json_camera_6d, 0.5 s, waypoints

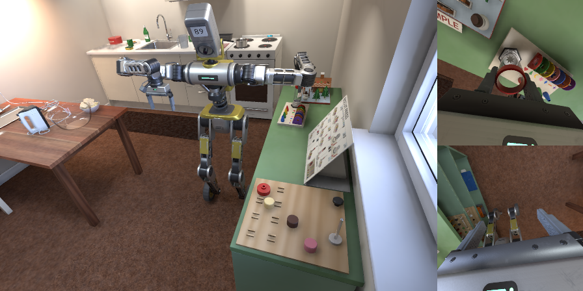R -283 -193 1206, 10 80 59, -94 -12 32, 110. L 534 -379 1592, 10 81 58, -6 59 -81, 52. Base. Camera 831, -10 -80 -59
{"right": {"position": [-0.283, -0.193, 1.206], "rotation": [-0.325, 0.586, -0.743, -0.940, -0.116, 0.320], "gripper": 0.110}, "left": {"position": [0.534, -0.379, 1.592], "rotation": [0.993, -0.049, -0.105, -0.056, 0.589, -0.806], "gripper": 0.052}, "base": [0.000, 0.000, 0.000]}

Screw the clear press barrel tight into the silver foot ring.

{"right": {"position": [-0.283, -0.194, 1.206], "rotation": [-0.325, 0.585, -0.743, -0.940, -0.116, 0.319], "gripper": 0.110}, "left": {"position": [0.536, -0.379, 1.594], "rotation": [0.606, 0.425, -0.673, -0.789, 0.426, -0.442], "gripper": 0.046}, "base": [0.000, 0.000, 0.000]}
